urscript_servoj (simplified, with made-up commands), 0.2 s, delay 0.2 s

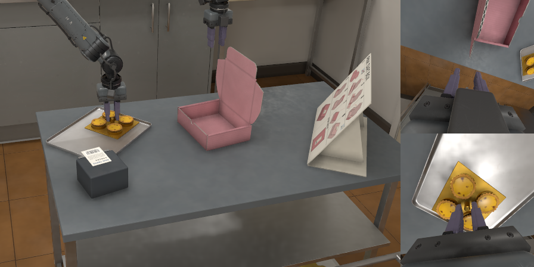R joints -38 35 -39 92 3 -43 -88, 21 -247 41, 0 0 -100, -69 -72 0, 22. L joints -14 21 -47 121 31 -97 -12, 236 102 259, 0 0 -100, -53 -85 0, 35. Torso joints 737. Base. Camera 1051 -1632 1006, -38 77 -51, 88 47 6
right: servoj([-0.6561, 0.6062, -0.6830, 1.6105, 0.0494, -0.7453, -1.5303])
right: rq_move(195)
left: servoj([-0.2450, 0.3742, -0.8250, 2.1115, 0.5420, -1.6882, -0.2160])
left: rq_move(159)
set_torso([0.737])
set_base([0.000, 0.000, 0.0000])

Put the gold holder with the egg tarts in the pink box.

right: servoj([-0.6492, 0.6014, -0.6841, 1.5959, 0.0465, -0.7384, -1.5304])
right: rq_move(214)
